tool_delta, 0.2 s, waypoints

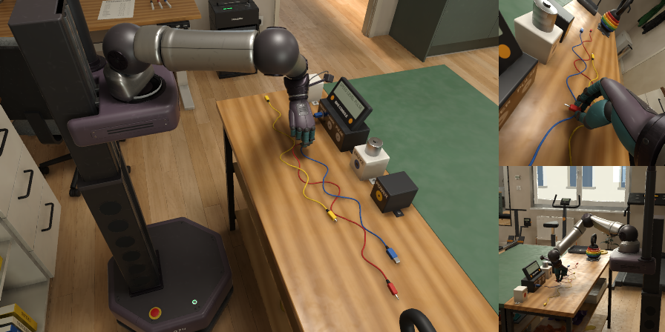R 184 768 867, 5 100 1, 15 0 -99, 5, tips 14 35 124, 24 55 125, 6 55 126, -10 43 56, -22 42 51. Base. Camera 816, 0 71 70, 100 -1 0

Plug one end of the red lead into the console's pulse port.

R542500500501501499495t504522492i497489496m500489494r501499500l500500500 B500500500
